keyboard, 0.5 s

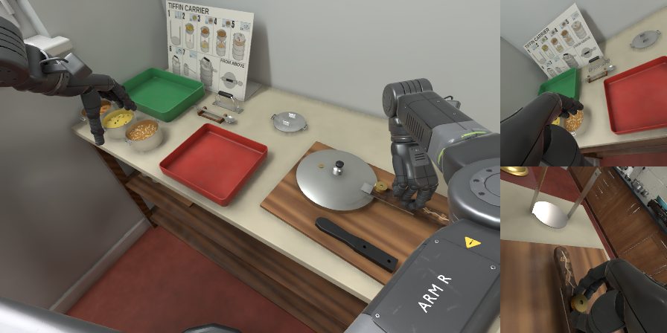R 326 497 334, 0 100 0, 17 0 -98, 23, tips 15 27 125, 24 65 126, 6 66 126, -10 40 66, -22 39 60. L -310 316 429, 0 100 0, -22 0 -97, 96, tips 15 12 123, 21 -106 124, 4 -106 125, -13 -107 122, -28 -104 102. Base. Camera 1368, -5 75 67, 100 7 0

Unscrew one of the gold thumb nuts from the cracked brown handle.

R> q19 x19 thumb 1 15 -5 index -1 -8 -2 middle 0 -7 -3 ring 0 0 -5 little 1 0 -3
